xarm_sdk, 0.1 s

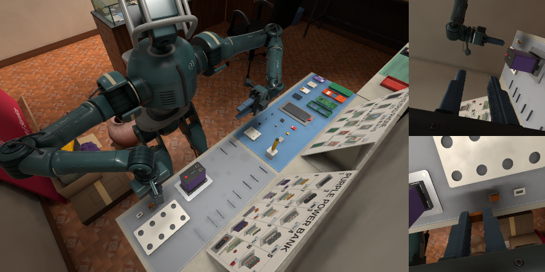R 354 -292 105, 0 -1 -100, 1 -100 1, 17. L 348 103 214, 1 -100 0, 0 0 -100, 30. Base. Camera 669 -351 778, -46 40 -79, 66 75 0
right.set_servo_cartesian([354.0, -291.9, 105.1, 179.7, 0.2, 0.8])
right.set_gripper_position(129)
left.set_servo_cartesian([348.3, 103.5, 214.2, -90.3, -0.1, -179.5])
left.set_gripper_position(230)
base.move(0.0, 0.0, 0.0)

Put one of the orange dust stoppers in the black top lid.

right.set_servo_cartesian([362.8, -240.7, 121.9, 180.0, 0.3, 0.8])
right.set_gripper_position(66)
left.set_servo_cartesian([348.3, 103.6, 214.2, -90.3, -0.1, -179.5])
base.move(-0.1, 0.1, 0.0)
